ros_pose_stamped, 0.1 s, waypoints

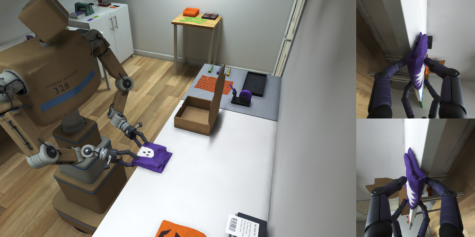R 441 -61 12, 93 31 -21, -20 -6 -98, 37, tips 0 -27 146, 0 27 146. L 438 54 13, 93 -30 -21, 20 -6 98, 37, tips 0 27 146, 0 -27 146. Base. Camera 939 -693 947, -29 71 -64, 92 39 0
right_pose: {position: {x: 0.4409, y: -0.0614, z: 0.0123}, orientation: {x: -0.630, y: 0.454, z: -0.367, w: 0.512}}
right_gripper: {position: 0.0370}
right_thumb: {thumb_x: 0.0000, thumb_y: -0.0269, thumb_z: 0.1458}
right_index: {index_x: 0.0000, index_y: 0.0267, index_z: 0.1464}
left_pose: {position: {x: 0.4377, y: 0.0539, z: 0.0129}, orientation: {x: 0.626, y: 0.460, z: 0.371, w: 0.508}}
left_gripper: {position: 0.0371}
left_thumb: {thumb_x: 0.0000, thumb_y: 0.0267, thumb_z: 0.1459}
left_index: {index_x: 0.0000, index_y: -0.0270, index_z: 0.1464}
base: {forward: 0.0000, left: 0.0000, turn_left: 0.000}

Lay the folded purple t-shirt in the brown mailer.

right_pose: {position: {x: 0.4401, y: -0.0613, z: 0.0129}, orientation: {x: -0.633, y: 0.451, z: -0.365, w: 0.513}}
right_gripper: {position: 0.0291}
right_thumb: {thumb_x: 0.0000, thumb_y: -0.0229, thumb_z: 0.1458}
right_index: {index_x: 0.0000, index_y: 0.0217, index_z: 0.1464}
left_pose: {position: {x: 0.4380, y: 0.0537, z: 0.0127}, orientation: {x: 0.628, y: 0.459, z: 0.370, w: 0.509}}
left_gripper: {position: 0.0282}
left_thumb: {thumb_x: 0.0000, thumb_y: 0.0217, thumb_z: 0.1459}
left_index: {index_x: 0.0000, index_y: -0.0220, index_z: 0.1464}
base: {forward: -0.0006, left: 0.0004, turn_left: 0.000}
